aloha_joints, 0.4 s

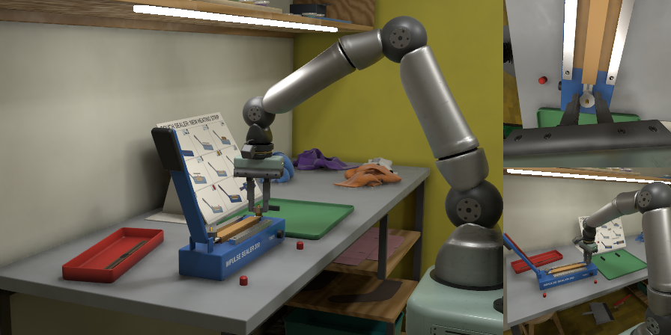R joints 4 20 9 104 -4 57 -95, 524 31 93, 0 0 -100, 98 21 0, 23. Torso joints 387. Camera -116 1472 452, 41 -90 -17, -91 -42 1
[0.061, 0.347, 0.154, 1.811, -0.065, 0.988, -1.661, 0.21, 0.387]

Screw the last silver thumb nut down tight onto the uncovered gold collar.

[-0.062, 0.345, 0.003, 1.809, -0.003, 0.989, -0.849, 0.00, 0.387]
